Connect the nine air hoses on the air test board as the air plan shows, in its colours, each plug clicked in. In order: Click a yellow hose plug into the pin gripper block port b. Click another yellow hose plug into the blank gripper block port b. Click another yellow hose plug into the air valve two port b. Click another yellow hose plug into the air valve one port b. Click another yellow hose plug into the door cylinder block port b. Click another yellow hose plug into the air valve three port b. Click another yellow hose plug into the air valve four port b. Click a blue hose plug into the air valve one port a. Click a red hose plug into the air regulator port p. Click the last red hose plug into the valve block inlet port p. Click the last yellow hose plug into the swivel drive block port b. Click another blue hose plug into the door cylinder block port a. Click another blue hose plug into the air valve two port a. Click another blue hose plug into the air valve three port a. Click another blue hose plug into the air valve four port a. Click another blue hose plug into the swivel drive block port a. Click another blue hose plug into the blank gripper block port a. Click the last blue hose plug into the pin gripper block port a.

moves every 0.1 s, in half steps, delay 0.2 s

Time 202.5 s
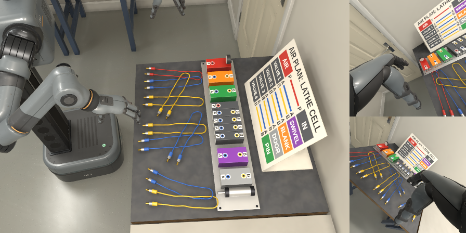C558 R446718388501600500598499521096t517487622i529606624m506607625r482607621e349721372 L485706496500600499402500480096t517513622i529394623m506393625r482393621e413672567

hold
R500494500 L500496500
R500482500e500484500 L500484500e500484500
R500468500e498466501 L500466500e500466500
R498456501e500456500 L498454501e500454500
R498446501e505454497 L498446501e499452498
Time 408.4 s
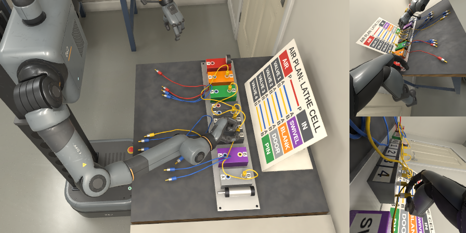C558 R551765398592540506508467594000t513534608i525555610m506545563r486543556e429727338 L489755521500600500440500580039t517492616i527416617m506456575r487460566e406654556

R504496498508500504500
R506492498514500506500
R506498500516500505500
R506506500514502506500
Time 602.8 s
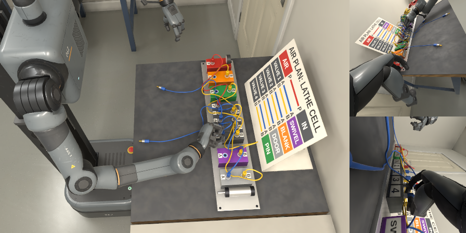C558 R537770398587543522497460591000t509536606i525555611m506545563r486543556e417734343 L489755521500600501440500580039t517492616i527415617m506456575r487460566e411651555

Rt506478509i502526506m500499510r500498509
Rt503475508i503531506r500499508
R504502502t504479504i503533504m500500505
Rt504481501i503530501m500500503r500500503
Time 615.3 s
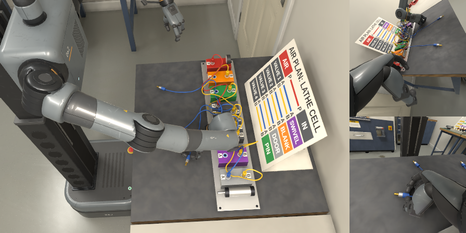C558 R503784381483588456416510553001t517532608i525556610m506544568r487540561e472693358 L489755521500600501440500580039t517492616i527415617m506456575r487460566e411651555

hold
Rm500501498r500501498
hold
hold
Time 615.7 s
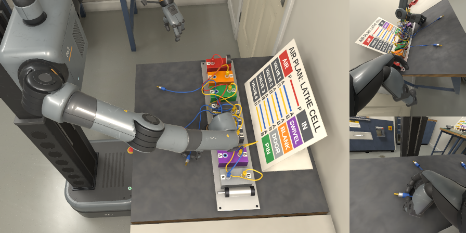C558 R503784381483588456416510553001t517532608i525556610m506544564r487542558e472693358 L489755521500600501440500580039t517492616i527415617m506456575r487460566e411651555

R502486500502502496500
R502474498504506492500
R504468496508512488500
R504468496509516482500
R506466496511520476500
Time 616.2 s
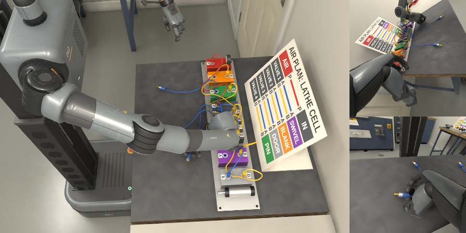C558 R503781381485590458418513556002t517532608i525556610m506545564r487542558e472688351 L489755521500600501440500580039t517492616i527415617m506456575r487460566e411651555

R506464496513522476500
R506462496515522475500t503514493i499487491m500500499r500501499
R506462496513520474500t503511495i499489493
R508464496513522474500
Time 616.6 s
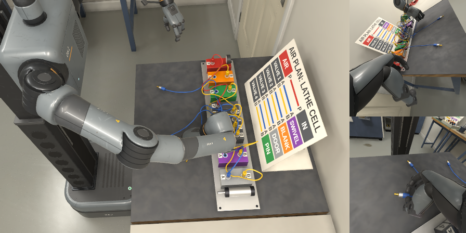C558 R505774380496594467430521569001t516532608i525556610m506545564r487542557e467679336 L489755521500600501440500580039t517492616i527415617m506456575r487460566e411651555

R510466496513522476500
R510468496513522476500t502513494i499488492
R512468496515520473500t502511495i499489493
R514468496515520473500
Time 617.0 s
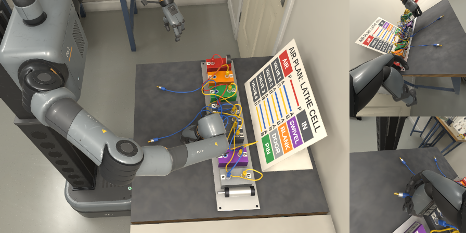C558 R507766380511596476447526581001t517532608i525556610m506545563r486543557e459673324 L489755521500600501440500580039t517492616i527415617m506456575r487460566e411651555

R514470498513522476500
R514474500513522476500
R516478499513522474500
R518480497513520474500
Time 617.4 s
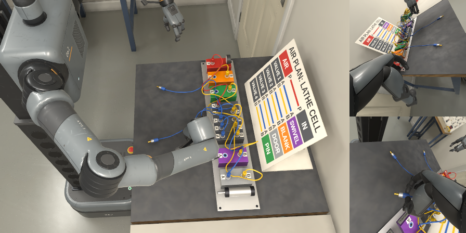C558 R511759380526595482467526591001t517532608i525556610m506545563r486543557e450668317 L489755521500600501440500580039t517492616i527415617m506456575r487460566e411651555

R518482499513520474500
R520482499513522474500
R520484499513522474500
R520486499513520474500
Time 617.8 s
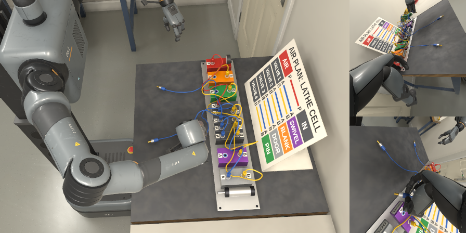C558 R515755380542589485487522597001t517532608i525556610m506545563r486543557e443666312 L489755521500600501440500580039t517492616i527415617m506456575r487460566e411651555

R518488497513520474500
R518490497513522474500t503513494i499488492
R516490501513520474500t503511495i499489493
R510492506511516478500t503513494i499488492e494504494
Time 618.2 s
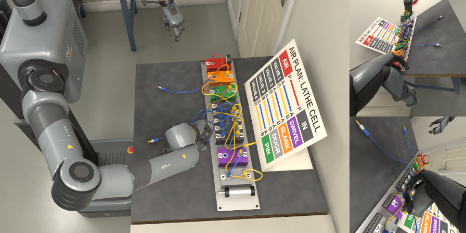C558 R520752379557581485506513599001t517532608i525556610m506545563r486543557e440664310 L489755521500600501440500580039t517492616i527415617m506456575r487460566e411651555

R510496504509512484500t503515492i499486490
R514498494507514484500t504518490i499483488
R516498497509516482500t504516492i499485490
R518496495511520478500t503512494i499488492r500500499
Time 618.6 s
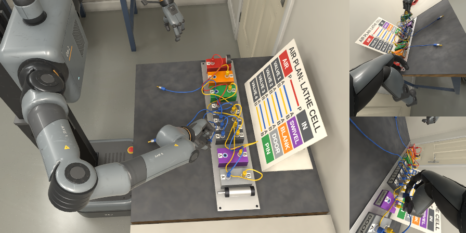C558 R524750380567572484519503598001t517533608i525556610m506545563r486543557e437669309 L489755521500600501440500580039t517492616i527415617m506456575r487460566e411651555

R520496495513524474500t503513494i499487492
R522496495513524472500t503515492i499485490
R522498497511524472500t504518491i499483488e423650531
R520500499511524472500t504520489i498481486r500500501e404680565
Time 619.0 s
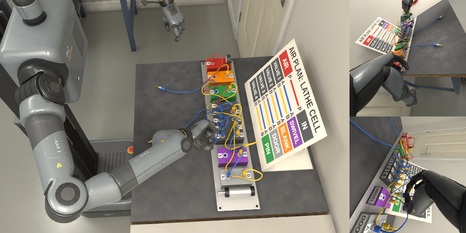C558 R528749379576562480533490594001t517533608i525556610m506545563r486543556e426690308 L489755521500600501440500580039t517492616i527415617m506456575r487460566e411651555

R518508491511524474500t505522487i499480484e399676599
R518512491511522474500t505523486i498478483e412644619
R520524495505516482500e451594600
R526536501502508490500t504524486e494548560
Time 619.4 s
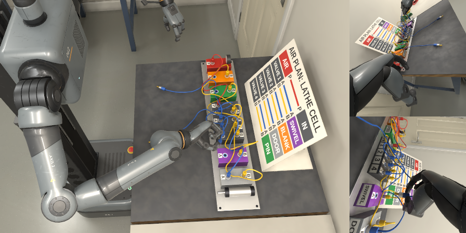C558 R532749378583549472544474586001t517533608i525556610m506545563r486543556e407724326 L489755521500600501440500580039t517492616i527415617m506456575r487460566e411651555

R524536505t504523487i498479484e511522532
R514528504t504520489i499481486r500500499e509512518
R502516504t503516492i499484490m500501499
Rt503513494i499487492
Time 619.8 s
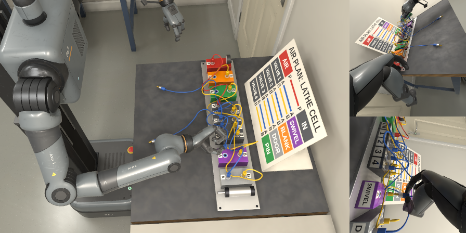C558 R537756377584544468547469583001t516533608i525555610m506545563r486543557e407731334 L490755521500600501440500580039t517492616i527415617m506456575r487460566e411651555

R498498502
Rm500500501
hold
R500502500
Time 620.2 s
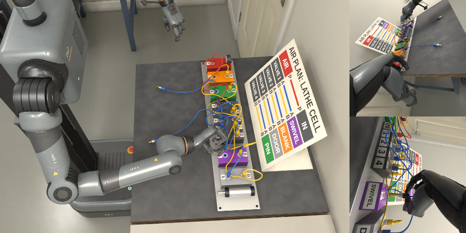C558 R537757378584544468547469583002t516533609i525555610m506546562r486543556e407731335 L489755521500600501440500580039t517492616i527415617m506456575r487460566e411651555

R500506498500500502500
R500512496
R502516496500500502500
R502518496500500504500
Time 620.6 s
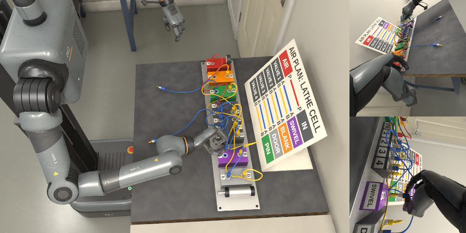C558 R537758377584544468547470583002t516532609i525555610m506546563r486543556e407731334 L489755521500600501440500580039t517492616i527415617m506456575r487460566e411651555

R502518496e502502504
R500518498500500502500e500504508
R500518500e500504508
R500514502
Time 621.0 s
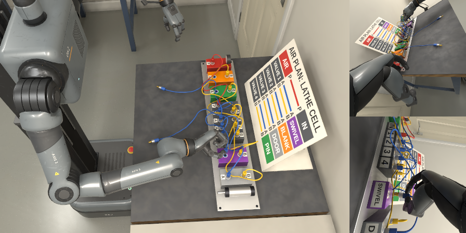C558 R537762376583546468548471583002t516532609i525555610m506546563r486543556e408731335 L489755521500600501440500580039t517492616i527415617m506456575r487460566e411651555

R500512500
R500508500
Rt503515493i499486491r500500501
Rt504517491i499484489
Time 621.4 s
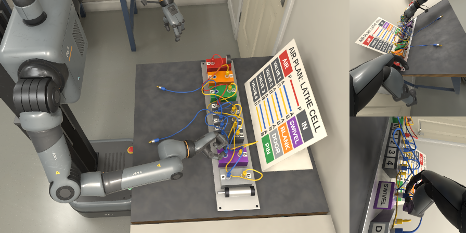C558 R537765377583546468548471583002t516532609i525555610m506546563r486543556e408731336 L489755521500600501440500580039t517492616i527415617m506456575r487460566e411651555

Rt504519490i498482487
Rt505522488i499480485
R500506498t505525485i498477482
R500512498504500500500i498477481
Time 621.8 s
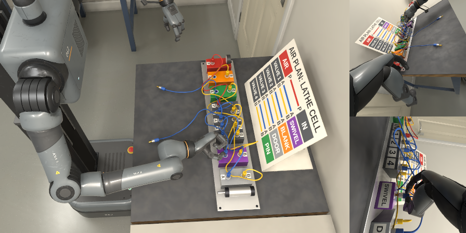C558 R537765377583546469548471583002t516532609i525555610m506546563r486543557e408731336 L489755521500600501440500580039t517492616i527415617m506456575r487460566e411651555

R500518496506500498500
R498524494508500498500t507525485i498476481
R496532490508500498500
R496534488
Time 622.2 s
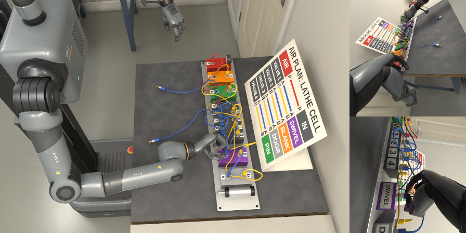C558 R537767376584546471547466582000t512534608i525555611m506546563r486543557e408731335 L489755521500600501440500580039t517492616i527415617m506456575r487460566e411651555

R496542486
R496544486e510494492
R496544486
R498536486
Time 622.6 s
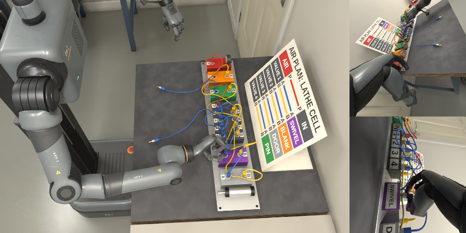C558 R537770376585544472546463581000t510537607i525557612m506546563r486543557e410730334 L489755522501600500440500580039t517492616i527415617m506456575r487460566e411651555

R498530486t510520488i498473477 L504500496
R500514492
R502502498t509517491
R504496502
